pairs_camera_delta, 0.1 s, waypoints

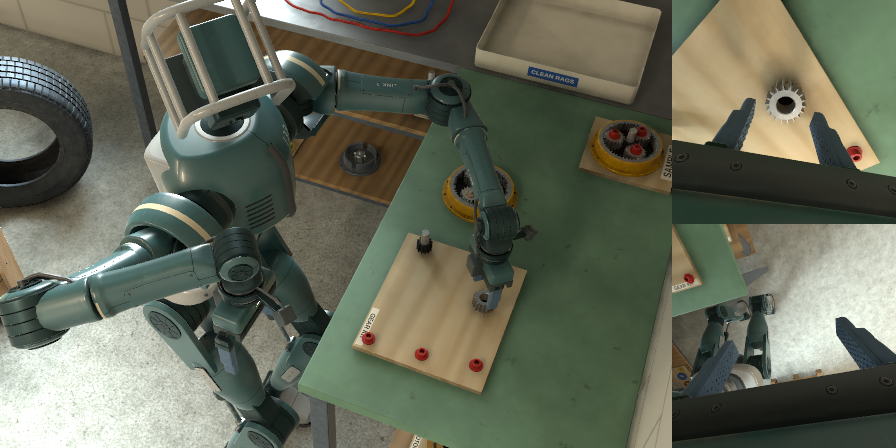R -135 178 1382, 2 65 76, -43 69 -58, 110. L 302 133 1768, 1 64 77, 27 73 -62, 62. Base. Camera 1500, -2 -65 -76

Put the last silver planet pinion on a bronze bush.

R: position x=+0 y=+0 z=+0 | L: position x=+0 y=+2 z=+2 rotation rx=-0.1 ry=-0.4 rz=-0.1 | base forward=+0 left=+0 turn_left=+0.0
